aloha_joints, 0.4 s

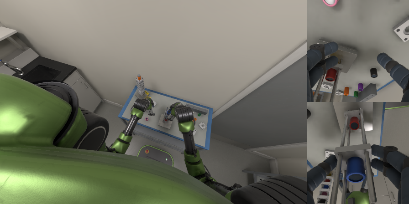R joints -34 -7 128 -10 -78 -140, 406 15 216, 1 31 -95, -100 3 0, 46, tips 0 -37 145, 12 26 146, -12 26 146. L joints -4 -17 119 0 -59 -153, 439 155 115, 8 -30 -95, 96 28 0, 58, tips 0 38 145, 12 -37 147, -12 -37 146. Torso joints 772. Base. Camera 95 24 910, 46 17 -87, 34 -94 0
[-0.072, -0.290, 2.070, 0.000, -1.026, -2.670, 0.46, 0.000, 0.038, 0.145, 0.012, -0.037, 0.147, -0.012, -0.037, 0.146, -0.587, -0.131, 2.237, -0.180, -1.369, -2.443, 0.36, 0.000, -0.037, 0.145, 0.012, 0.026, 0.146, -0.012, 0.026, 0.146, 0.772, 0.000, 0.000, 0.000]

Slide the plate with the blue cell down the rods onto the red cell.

[-0.072, -0.289, 2.069, 0.000, -1.026, -2.670, 0.46, 0.000, 0.037, 0.145, 0.012, -0.037, 0.147, -0.012, -0.037, 0.146, -0.585, -0.182, 2.113, -0.188, -1.197, -2.411, 0.24, 0.000, -0.028, 0.144, 0.012, 0.018, 0.144, -0.012, 0.020, 0.145, 0.772, 0.000, 0.000, 0.000]
